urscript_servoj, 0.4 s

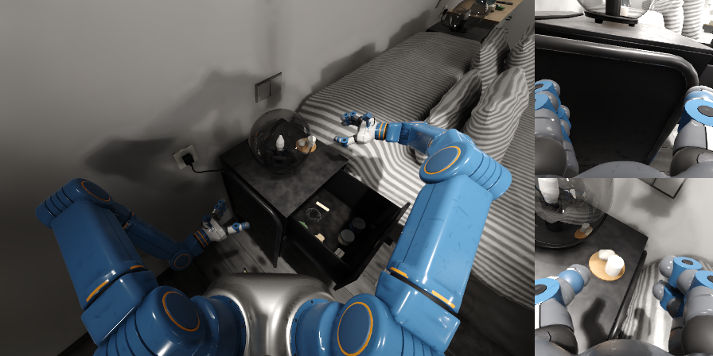R joints 28 57 3 57 55 67 -43, 666 -273 375, 48 80 -35, 87 -40 29, 64, tips 0 -44 116, 15 43 117, -15 42 117. L joints 46 68 0 125 -84 -73 72, 383 142 192, 71 -70 -7, -68 -71 19, 115, tips 0 72 116, 15 -71 117, -15 -71 117. Torso joints 18. Camera 54 2 874, 60 2 -80, 3 -100 0
servoj([0.4870, 0.9881, 0.0503, 0.9876, 0.9623, 1.1705, -0.7532]) # right
rq_move(113) # right
set_thumb([0.000, -0.044, 0.116]) # right
set_index([0.015, 0.043, 0.117]) # right
set_middle([-0.015, 0.042, 0.117]) # right
servoj([0.8036, 1.1882, 0.0000, 2.1865, -1.4606, -1.2773, 1.2607]) # left
rq_move(0) # left
set_thumb([0.000, 0.072, 0.116]) # left
set_index([0.015, -0.071, 0.117]) # left
set_middle([-0.015, -0.071, 0.117]) # left
set_torso([0.018])

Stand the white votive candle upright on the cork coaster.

servoj([0.4789, 0.9613, 0.0009, 0.9921, 0.9920, 1.2134, -0.7534]) # right
rq_move(111) # right
set_thumb([0.000, -0.045, 0.116]) # right
set_middle([-0.015, 0.043, 0.117]) # right
